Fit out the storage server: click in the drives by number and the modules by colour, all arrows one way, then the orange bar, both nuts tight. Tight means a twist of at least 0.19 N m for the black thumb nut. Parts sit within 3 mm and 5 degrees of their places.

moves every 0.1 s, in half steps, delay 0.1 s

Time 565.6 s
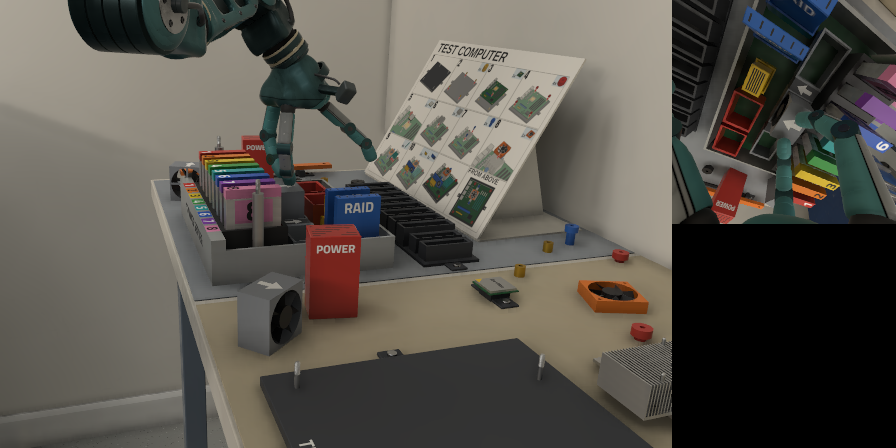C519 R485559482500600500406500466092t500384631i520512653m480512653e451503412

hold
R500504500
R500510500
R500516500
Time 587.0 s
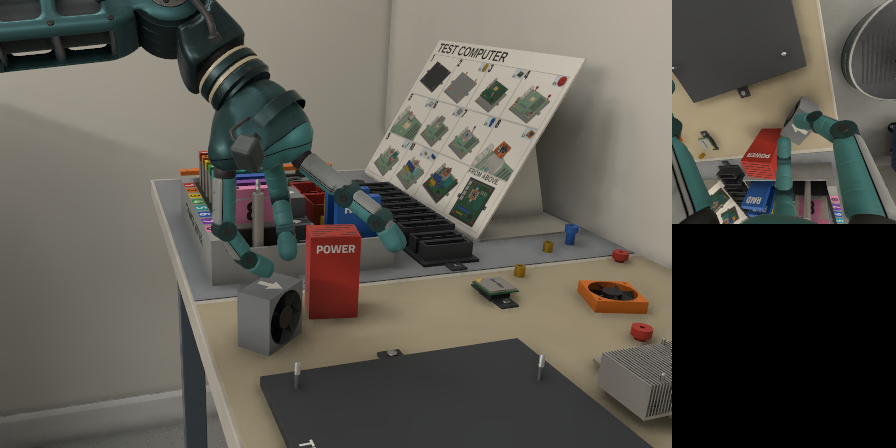C519 R489558397520598501414517549090t500384631i519511652m481511652e399503384

Ri517510501m484509501
Ri516509500m484509500
hold
hold
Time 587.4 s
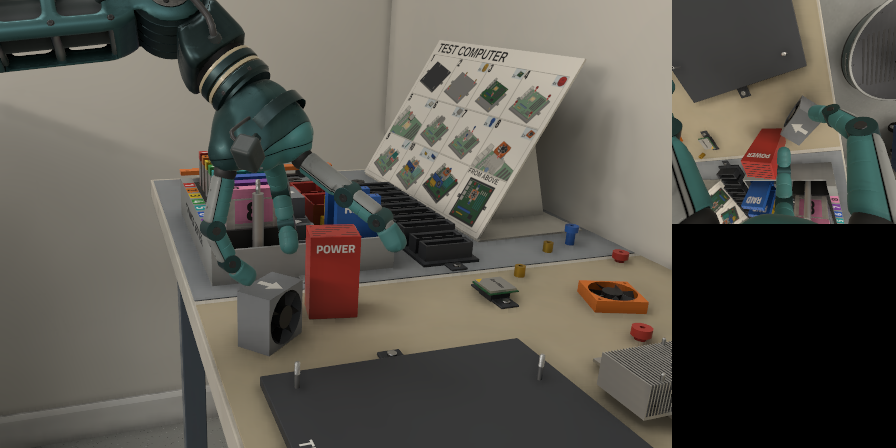C519 R489558397520598501414517549119t500384631i538522653m463522653e399503384

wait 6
R498500501
hold
hold
hold
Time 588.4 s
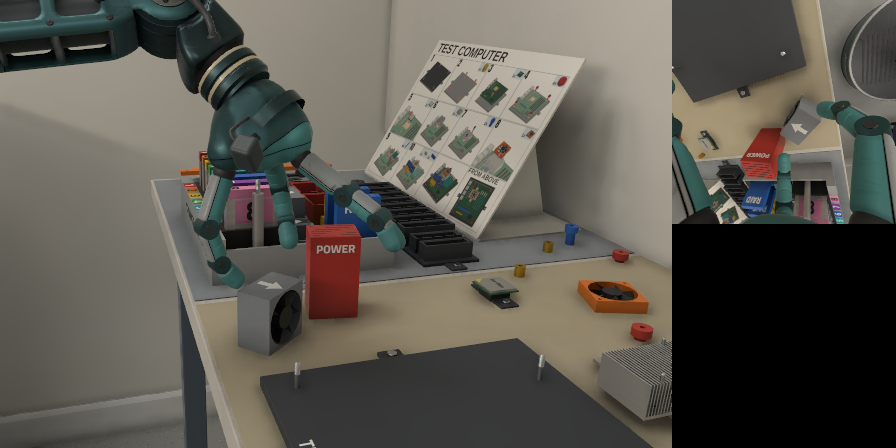C519 R488558397520598501414517549129t500384631i545526653m455526653e399503384

R499522510
R500542521
R500548516
R499542507
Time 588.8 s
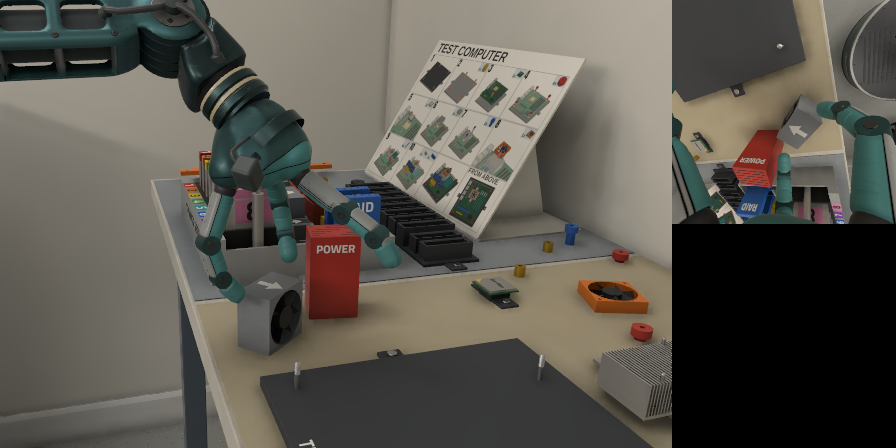C519 R488564400520598501414517549129t500384631i545526653m455526653e400503384

R498526501
hold
hold
hold
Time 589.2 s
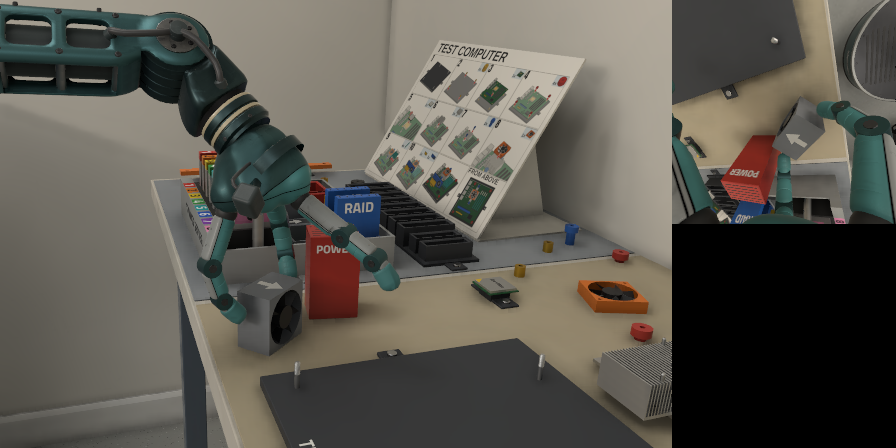C519 R488568400520598501414517549129t500384631i545526653m455526653e401503385

hold
Ri490495500m509495500
Ri482490500m518490500
hold
Ri488493499m515492499
